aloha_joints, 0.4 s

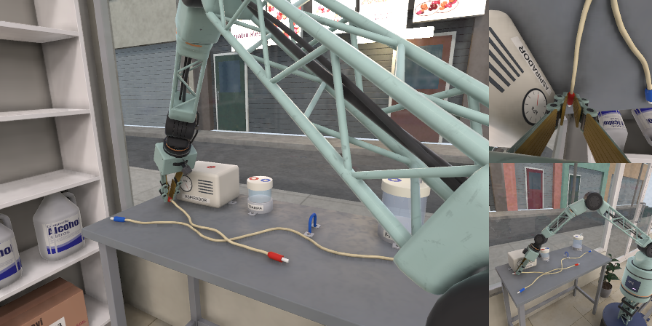R joints 35 54 82 21 12 -30, 937 -613 44, 48 -25 -84, 42 91 -3, 16. Torso joints 160. Base. Camera 136 188 435, 49 -84 -24, -87 -50 -3
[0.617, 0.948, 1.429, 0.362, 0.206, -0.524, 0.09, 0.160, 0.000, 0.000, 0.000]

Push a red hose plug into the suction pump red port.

[0.591, 0.941, 1.276, -0.047, 0.498, -0.317, 0.00, 0.160, 0.000, 0.000, 0.000]
